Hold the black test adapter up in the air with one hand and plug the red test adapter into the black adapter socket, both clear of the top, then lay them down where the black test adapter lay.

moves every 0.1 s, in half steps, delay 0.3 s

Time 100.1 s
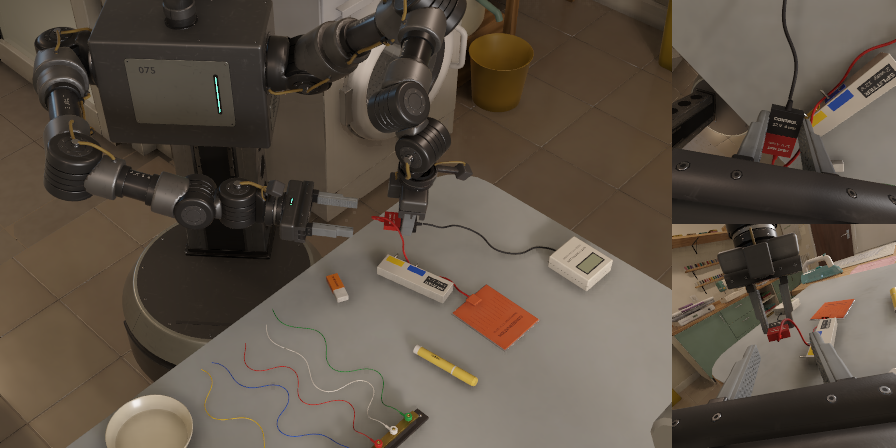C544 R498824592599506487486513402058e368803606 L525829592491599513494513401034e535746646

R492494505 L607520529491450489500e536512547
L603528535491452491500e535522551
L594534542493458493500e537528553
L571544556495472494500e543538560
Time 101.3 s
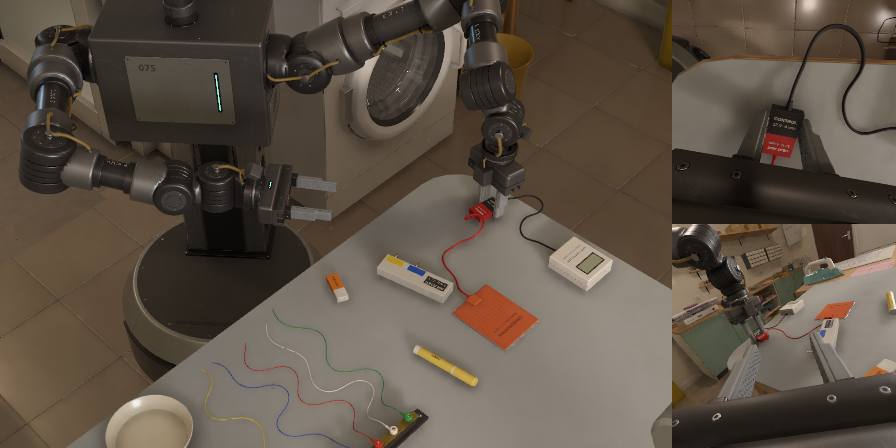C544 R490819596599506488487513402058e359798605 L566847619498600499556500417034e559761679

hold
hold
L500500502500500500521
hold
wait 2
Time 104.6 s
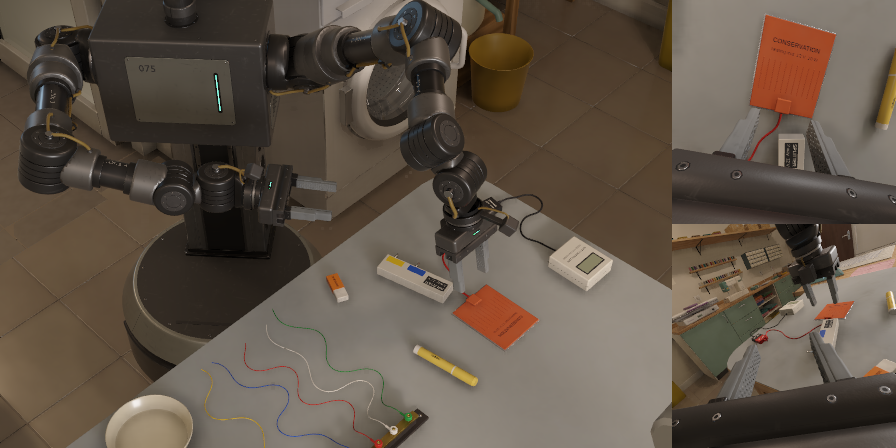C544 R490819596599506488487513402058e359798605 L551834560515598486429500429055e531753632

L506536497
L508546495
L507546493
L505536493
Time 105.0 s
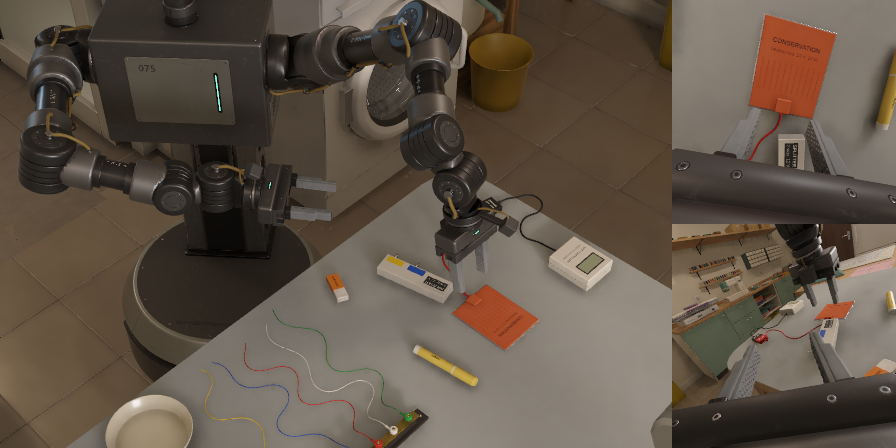C544 R490819596599506488487513402058e359798605 L551835560515598486429500429047e531754632

L504524498
L502512500
L500506500
hold
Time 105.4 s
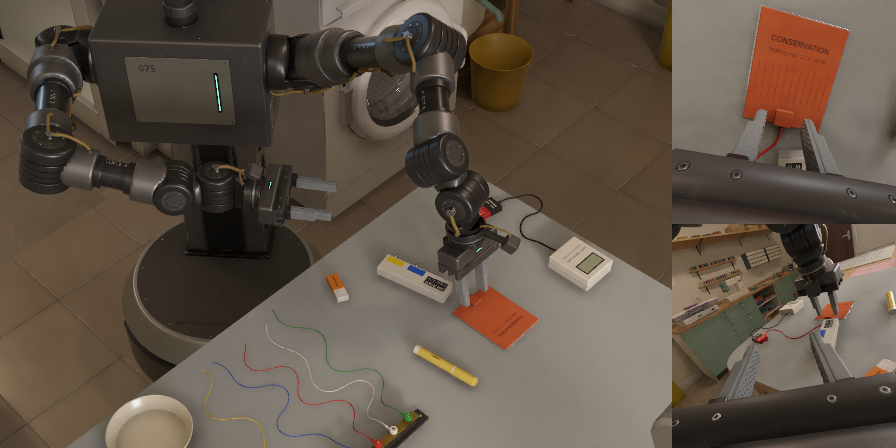C544 R490819596599506488487513402058e359798605 L553844558515598486430500429040e533758629

hold
L500500500500500500474
hold
hold
hold
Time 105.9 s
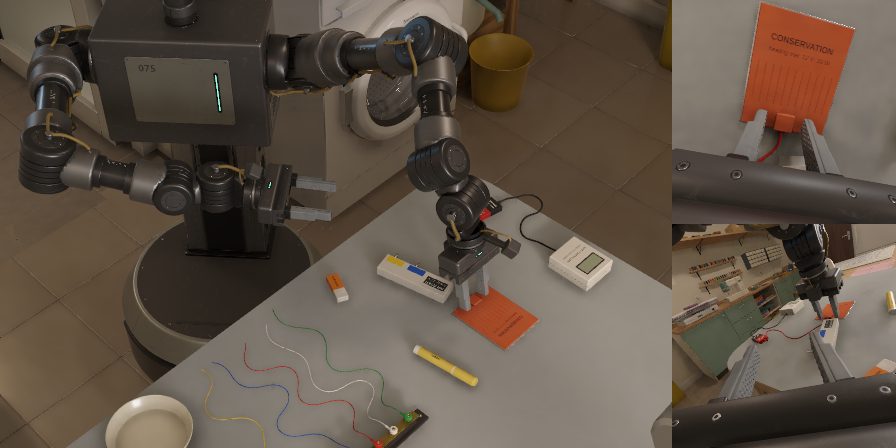C544 R490819596599506488487513402058e359798605 L553846558515598486430500429040e534759629

hold
hold
hold
L500500500500500500493
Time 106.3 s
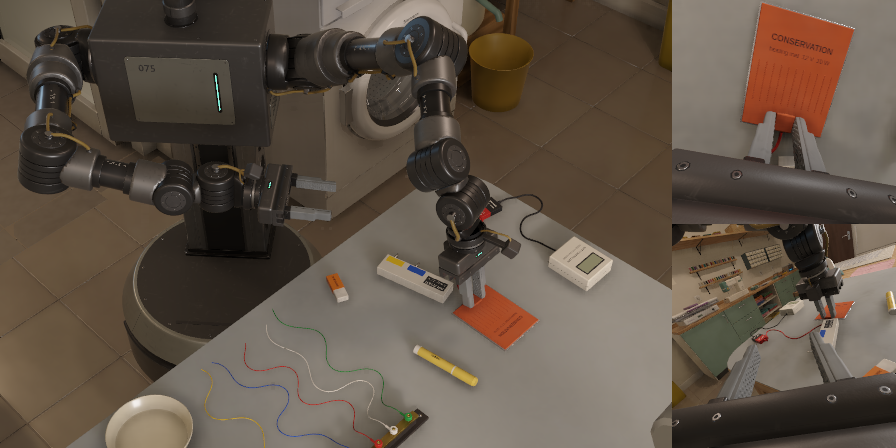C544 R490819596599506488487513402058e359798605 L553846558515598486430500429021e534759629

L500500500500500500504
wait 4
L506498499
L518498498500504500500
L542498494500510500500
L565496490500516500500
L581496487498520500500
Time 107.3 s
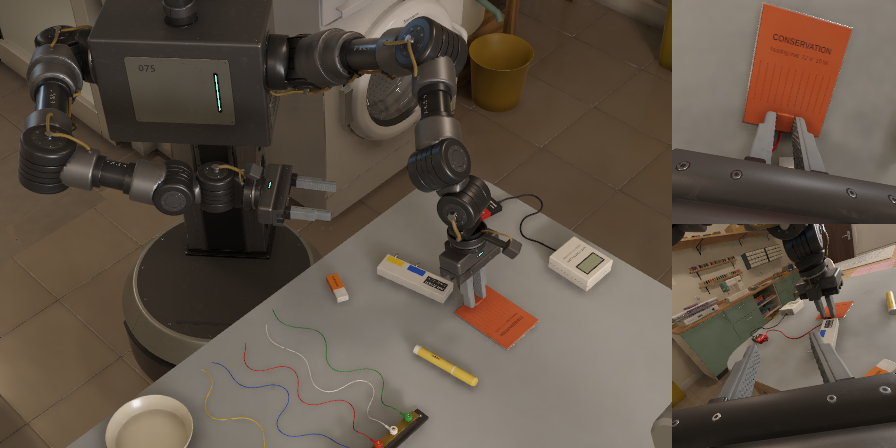C544 R490819596599506488487513402058e360798605 L554846558514598486429500429020e534760629

L585498487498520498500
L585500488500520498500
L583500487500520498500
L579500487498518498500
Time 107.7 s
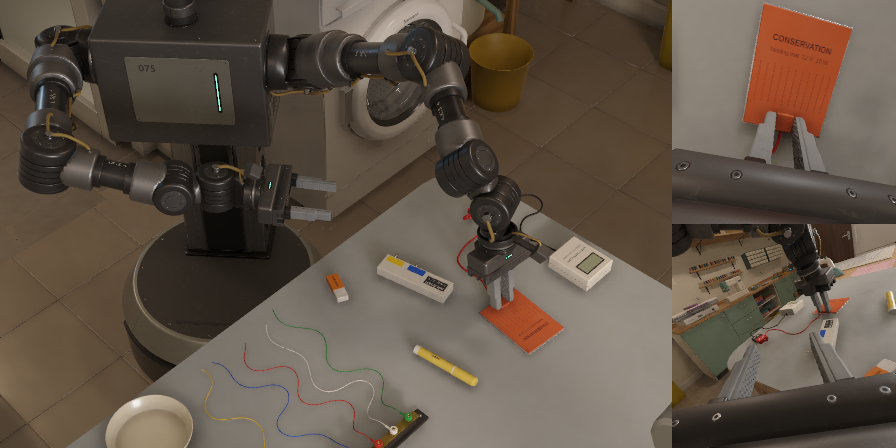C544 R490819596599506488487513402058e359798605 L567846556512598484421500438020e535763627

L571500490498516498500
L546500494498512500500
L522500496
hold
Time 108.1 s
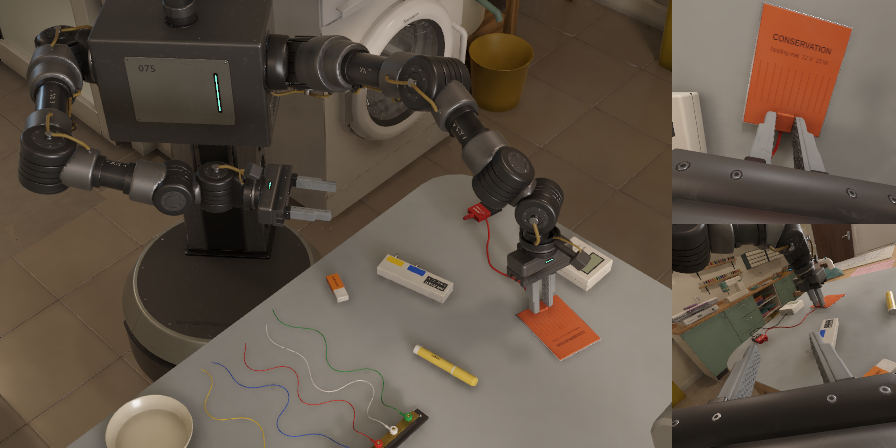C544 R490819596599506487487513402058e359798605 L584846554510598482414500450020e535772622

hold
L500500500
hold
L500500500500500500538
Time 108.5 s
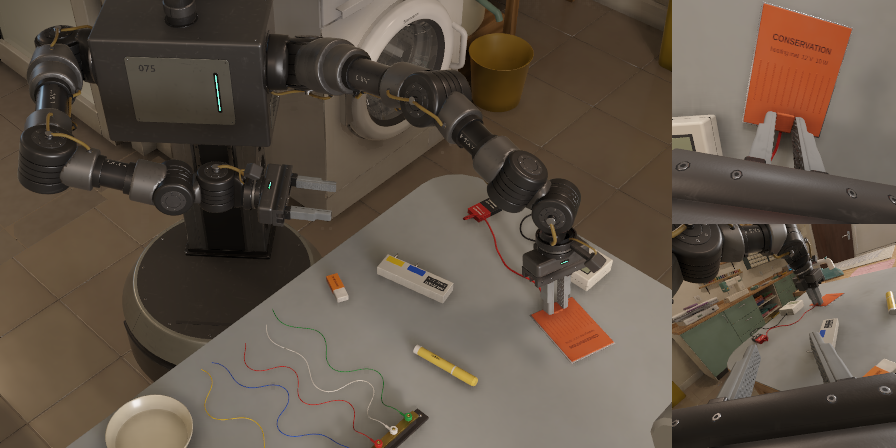C544 R490819596599506488487513402058e359798605 L589846553509598482412500453020e536778620

hold
hold
hold
hold
hold
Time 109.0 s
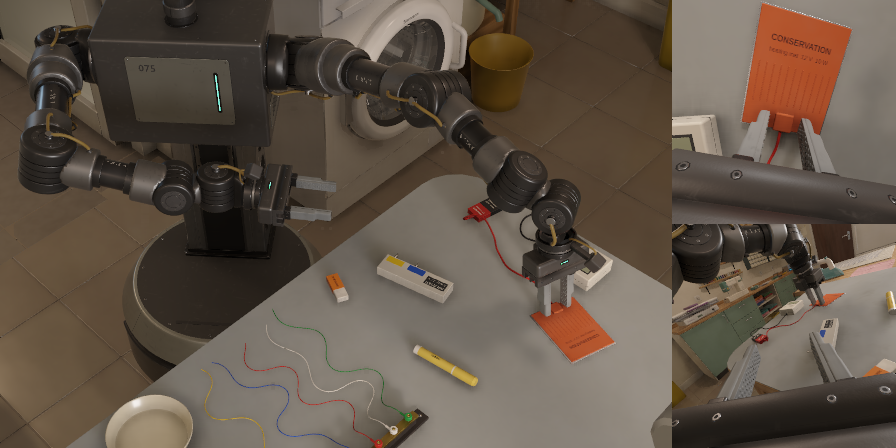C544 R490819596599506488487513402058e359798605 L589846553509598482412500453041e536778619

hold
L498492500
L496480502
L488454505
L477428512
L460414520
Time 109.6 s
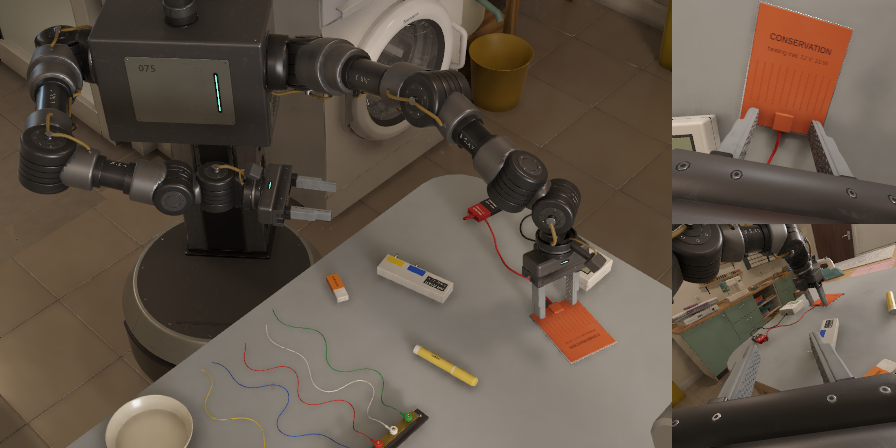C544 R490819596599506488487513402058e359798605 L589846553509598482412500453058e536778620

L448414525
L440420529
L436428530
L444444527
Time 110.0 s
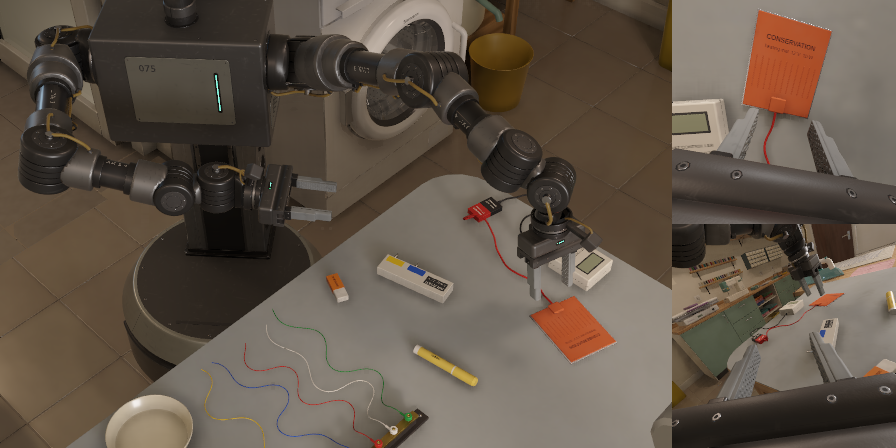C544 R490819596599506488487513402058e359798605 L584833555509598481412499453058e534767623

L458460522
L477480512
hold
hold
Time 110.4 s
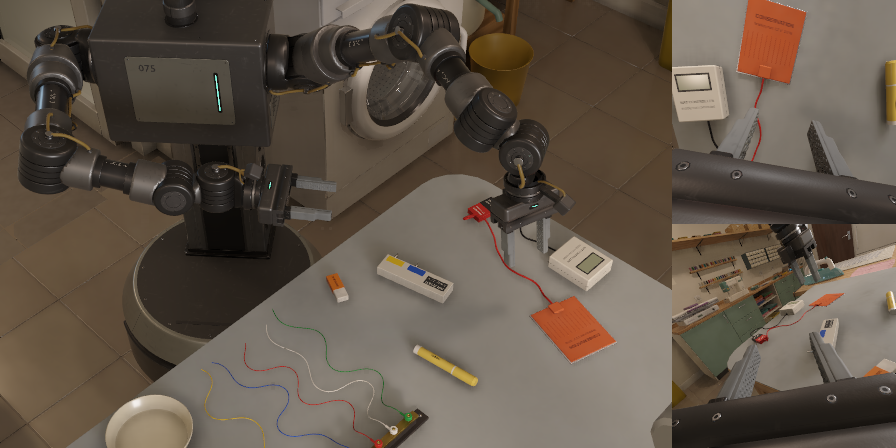C544 R490819596599506488487513402058e359798605 L572819561510598481412500453058e530751632

hold
hold
hold
hold
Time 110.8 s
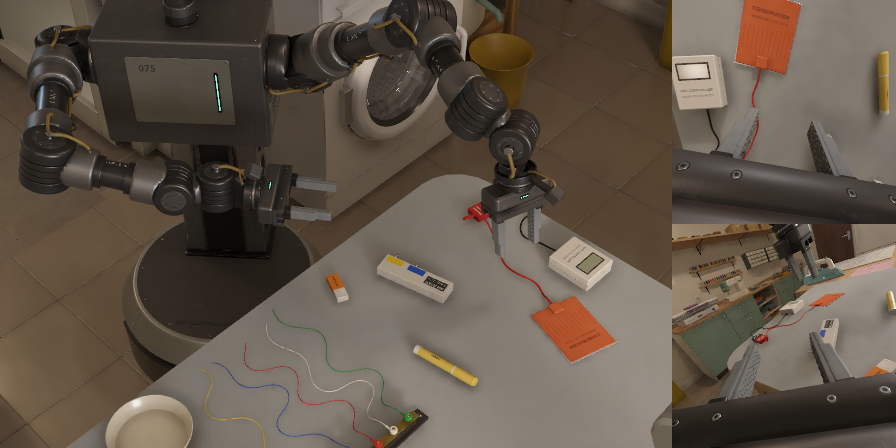C544 R490819596599506488487513402058e359798605 L570816562509598482412500453058e529749634

hold
hold
hold
hold
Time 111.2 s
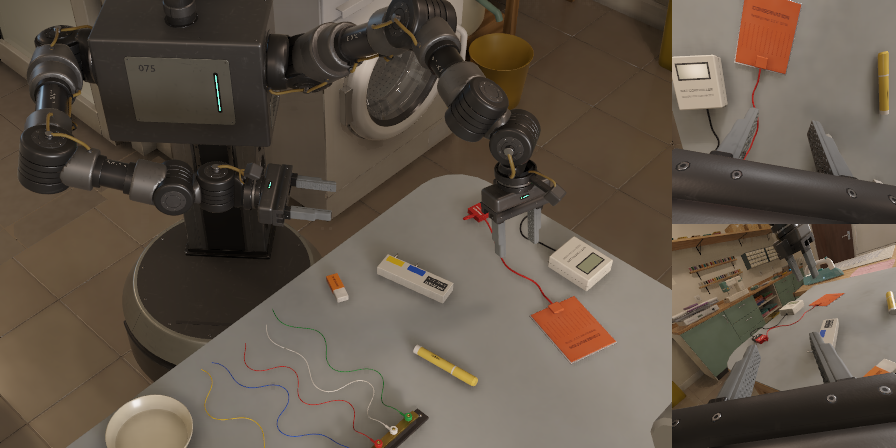C544 R490819596599506488487513402058e359798605 L570816562509598482412500453058e529749634

hold
hold
hold
hold
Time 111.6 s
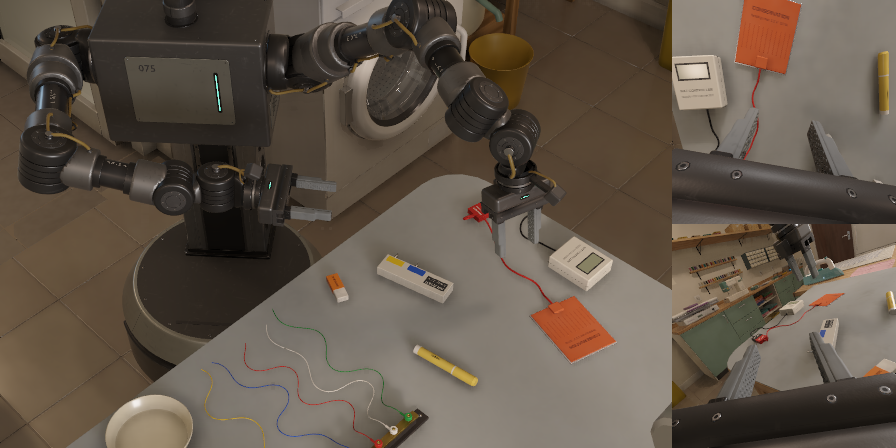C544 R490819596599506488487513402058e359798605 L570816562509598482412500453058e529749634

done
